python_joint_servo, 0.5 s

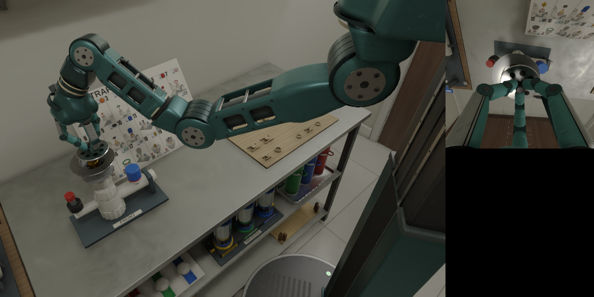R joints -4 55 78 18 -96 160, 654 72 275, 0 0 -100, -85 -53 0, 11, tips 0 -13 153, 12 7 152, -12 7 152. Torso joints 685. Base. Camera 171 529 783, 21 -70 -68, -96 -27 -2
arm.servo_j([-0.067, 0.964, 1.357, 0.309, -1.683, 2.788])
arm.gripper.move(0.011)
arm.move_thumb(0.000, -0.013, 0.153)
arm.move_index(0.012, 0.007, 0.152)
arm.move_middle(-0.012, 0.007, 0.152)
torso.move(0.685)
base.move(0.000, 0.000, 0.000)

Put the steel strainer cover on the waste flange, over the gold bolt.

arm.servo_j([-0.085, 0.957, 1.319, 0.307, -1.631, 2.781])
arm.gripper.move(0.000)
arm.move_thumb(0.000, -0.006, 0.150)
arm.move_index(0.004, 0.001, 0.149)
arm.move_middle(-0.006, 0.004, 0.149)
